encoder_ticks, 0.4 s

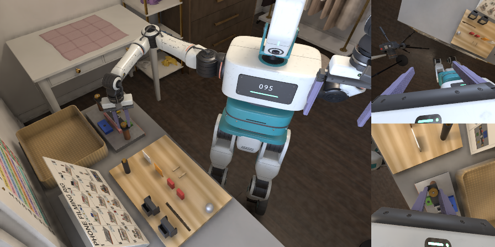R joints 85 115 -95 108 -91 81 142, 230 -588 129, 0 0 -100, 51 -86 0, 36. L joints 162 33 -118 90 147 -108 51, 325 183 536, 0 0 -100, 0 -100 0, 128. Torso joints 384. Base. Camera 915 -40 1052, -63 -22 -75, -32 95 -1
3014,3352,971,3272,1014,2966,3669,36,3894,2421,706,3067,3725,814,2631,128,384,0,0,2048

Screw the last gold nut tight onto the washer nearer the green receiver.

3022,3354,965,3273,1010,2967,3083,36,3894,2421,706,3069,3725,815,2632,128,385,0,0,2048
